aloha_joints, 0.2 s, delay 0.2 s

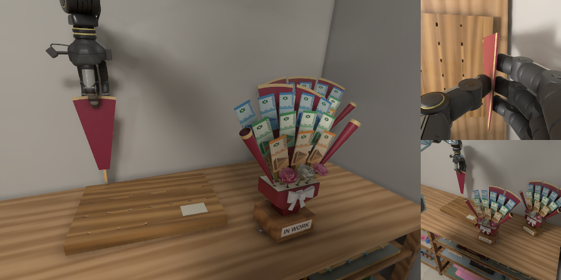R joints -11 77 5 36 -8 62 27, 1005 196 363, 10 -2 -99, 97 -21 10, 0, tips 0 -10 176, 30 11 178, 0 10 178, -30 9 178. Torso joints 822. Base. Camera 188 232 490, 82 -47 -33, -49 -87 3
[-0.191, 1.342, 0.082, 0.620, -0.131, 1.087, 0.473, 0.00, 0.000, -0.010, 0.176, 0.030, 0.011, 0.178, 0.000, 0.010, 0.178, -0.030, 0.009, 0.178, 0.822, 0.000, 0.000, 0.000]

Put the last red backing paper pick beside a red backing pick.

[-0.185, 1.298, 0.076, 0.691, -0.137, 1.072, 0.465, 0.00, 0.000, 0.004, 0.169, 0.030, 0.003, 0.175, 0.000, 0.004, 0.175, -0.030, 0.001, 0.175, 0.822, 0.000, 0.000, 0.000]
